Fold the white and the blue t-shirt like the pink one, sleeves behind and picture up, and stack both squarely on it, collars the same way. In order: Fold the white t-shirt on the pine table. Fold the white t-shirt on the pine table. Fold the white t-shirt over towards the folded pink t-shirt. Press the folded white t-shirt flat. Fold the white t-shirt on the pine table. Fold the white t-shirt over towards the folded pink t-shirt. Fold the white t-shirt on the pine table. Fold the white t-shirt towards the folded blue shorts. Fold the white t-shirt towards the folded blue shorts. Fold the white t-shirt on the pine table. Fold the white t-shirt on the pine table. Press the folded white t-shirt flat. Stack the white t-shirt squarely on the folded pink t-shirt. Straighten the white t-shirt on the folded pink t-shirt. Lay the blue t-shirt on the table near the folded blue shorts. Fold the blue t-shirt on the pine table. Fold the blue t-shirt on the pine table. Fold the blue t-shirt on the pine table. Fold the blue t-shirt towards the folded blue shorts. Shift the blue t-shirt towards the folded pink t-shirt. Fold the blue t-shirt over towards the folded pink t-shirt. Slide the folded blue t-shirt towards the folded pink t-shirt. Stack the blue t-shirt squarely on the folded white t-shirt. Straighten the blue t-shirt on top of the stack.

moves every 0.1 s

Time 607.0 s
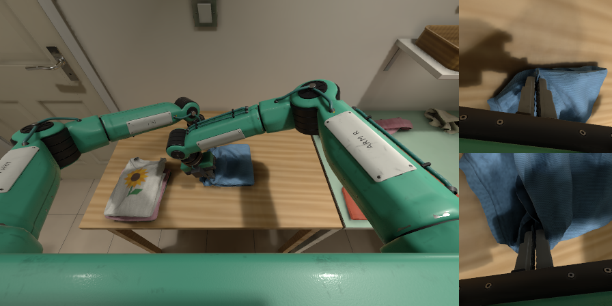C553 R485658339537593503593462502004e550569333 L486657375538593499593462502004e395587316 E500553

R493504499500500502510e494501499 L494505499500500502510
R494503499500500502500e496502499 L494504499500500503500
R497500500500500503519e500502500 L496500499500500503514
R496498500500500505500 L495497499500500504500
R493497499500500506506 L493497498500500506506
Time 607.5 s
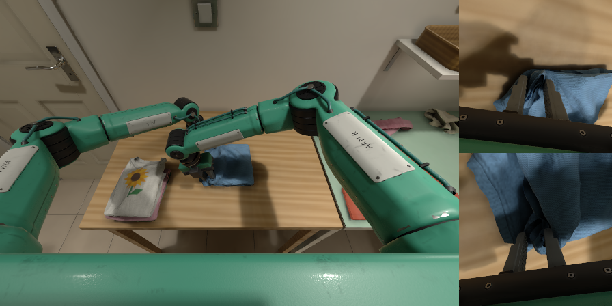C553 R482659339533595503595467502024e550570333 L483658375533594499594467502024e395586316 E500553

R489497499500500508500 L489497499500500508500
R486497499500500509510 L486496499500500509510
R486494499500500510500 L486493499500500510500
R489490499500500510514 L489490499500500510514
R497483499500500510500 L497483499500500510500
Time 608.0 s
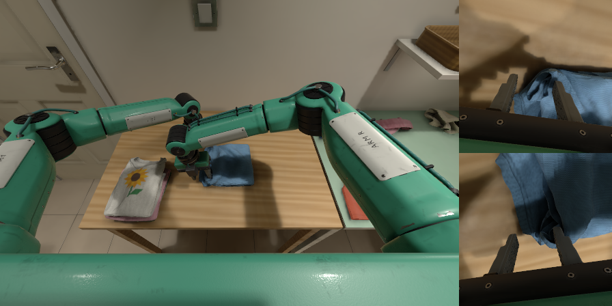C553 R475656339517598502598483502054e554570333 L476656375518598498598483502054e396580318 E500553

R504480499500500509500 L504480499500500509500
R505485499 L505485499501500506500
R503494499500500502500
hold
hold
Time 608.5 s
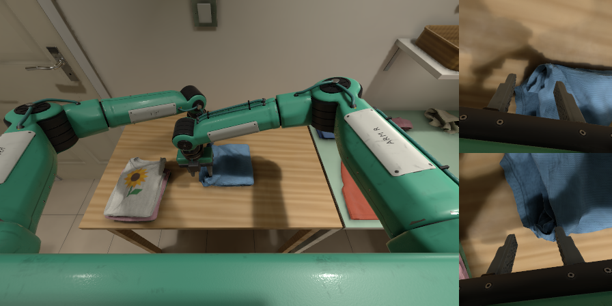C553 R476651339509600502600491502054e561568334 L476650374509600499600491502054e398576320 E500553

R504507498500501500514e500501500 L508508498499500500506
R508515497e504507499 L514516497
R508521497e503513498 L513522497
R505523497e499513498 L506522498
R502515498e499511498 L501516497
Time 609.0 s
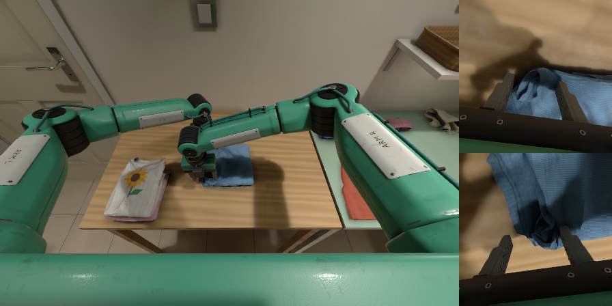C553 R478660338509600502600491502068e561572334 L480659374509600498600491502060e403581321 E500553

Re501506499
R501499499
L501499499
hold
hold
R501500499 L501500499
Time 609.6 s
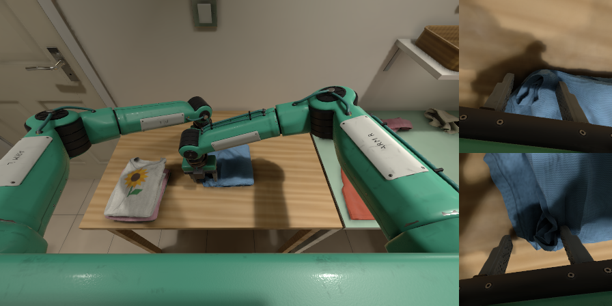C553 R479661338509600502600491502068e561573334 L480661374509600498600491502060e403582321 E500553

R501501499 L501501499
R501502499 L501502499
L501503499
R500501499 L501503499
R501501499 L500502498
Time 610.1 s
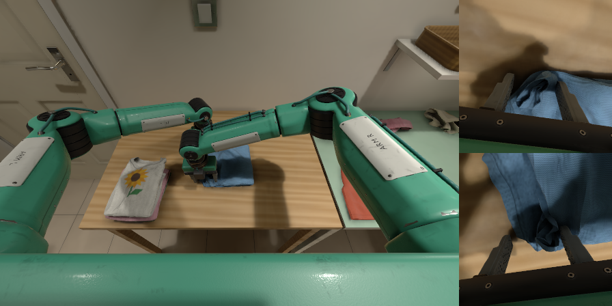C553 R479662338509600502600491502068e561574333 L481662374509600498600491502060e403583321 E500553

R501501499 L500502499
R501501499 L501502499
hold
hold
R500500500 L500501499
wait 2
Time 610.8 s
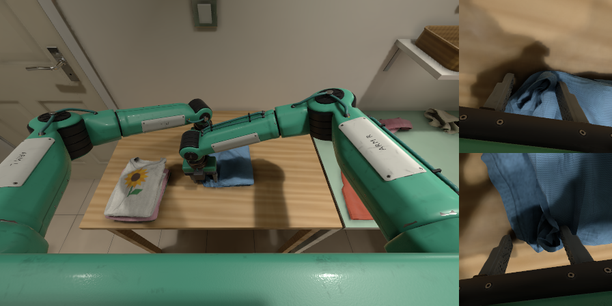C553 R479663338509600502600491502068e561575333 L481663374509600498600491502060e403583321 E500553

hold
R501500499
R501501499 L501502499
hold
R501501500
R501501500
hold
